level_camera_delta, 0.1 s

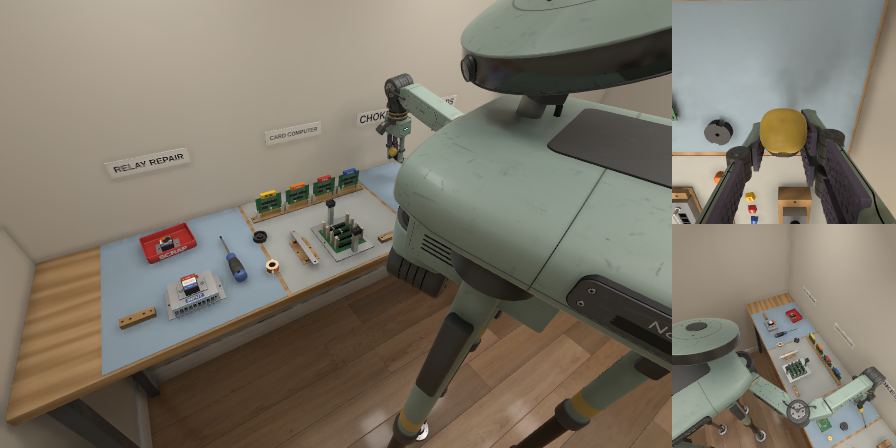R 238 527 1041, 13 99 7, -50 0 87, 31. Base. Camera 637, 2 64 77, 100 -3 0

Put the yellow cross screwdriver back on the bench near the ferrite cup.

R480538490497500506469 B500500500
